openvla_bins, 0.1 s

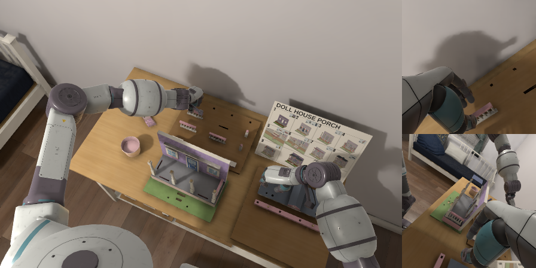R 269 199 1216, 0 45 89, -90 -38 19, 11, tips 22 36 153, 23 80 155, 9 55 93. L -34 -133 1559, -6 43 90, -41 81 -42, 26, tips 21 -35 153, 34 -81 154, 9 -81 154. Base. Camera 1441, 0 -45 -89

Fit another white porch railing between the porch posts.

128 128 128 128 128 128 24 128 128 128 128 128 128 128 128 128 128 128 128 128 128 128 55 128 128 128 128 128 128 128 128 128 128 128 128
